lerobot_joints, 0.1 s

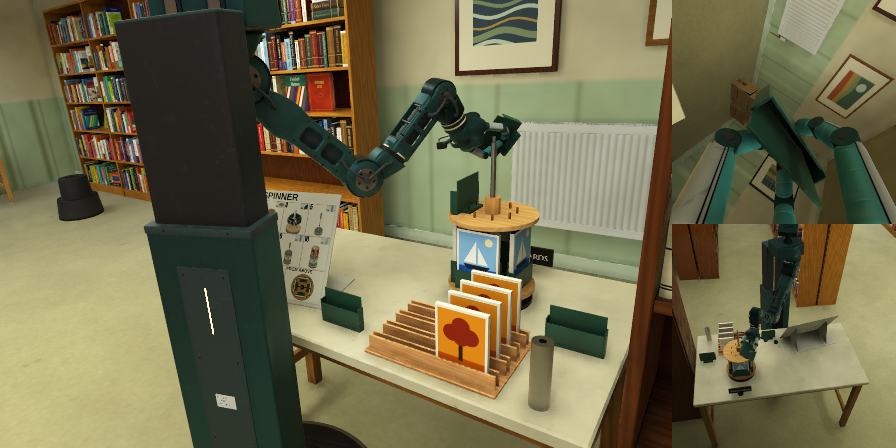R joints 57 39 99 9 -106 -10, 467 -508 1093, 71 -64 -29, 22 -20 96, 16, tips 0 -13 150, 21 12 153, -11 6 150. Torso joints 665. Base. Camera -884 -548 1333, 88 34 -32, 33 -94 -8
{"j1.pos": 57.5, "j2.pos": 39.1, "j3.pos": 99.1, "j4.pos": 8.7, "j5.pos": -106.1, "j6.pos": -10.5, "grip.pos": 11, "thumb_x.pos": 0.0, "thumb_y.pos": -12.7, "thumb_z.pos": 149.8, "index_x.pos": 20.6, "index_y.pos": 11.9, "index_z.pos": 153.2, "middle_x.pos": -10.8, "middle_y.pos": 6.2, "middle_z.pos": 149.5, "t1.pos": 664.8, "forward.pos": 0.0, "left.pos": 0.0, "turn_left.pos": 0.0}

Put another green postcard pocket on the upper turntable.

{"j1.pos": 59.1, "j2.pos": 44.4, "j3.pos": 91.3, "j4.pos": 11.6, "j5.pos": -103.2, "j6.pos": 5.9, "grip.pos": 1, "thumb_x.pos": 0.0, "thumb_y.pos": -3.5, "thumb_z.pos": 144.7, "index_x.pos": -1.4, "index_y.pos": -0.4, "index_z.pos": 141.2, "middle_x.pos": 0.9, "middle_y.pos": -0.1, "middle_z.pos": 142.3, "t1.pos": 664.8, "forward.pos": 0.0, "left.pos": 0.0, "turn_left.pos": 0.0}
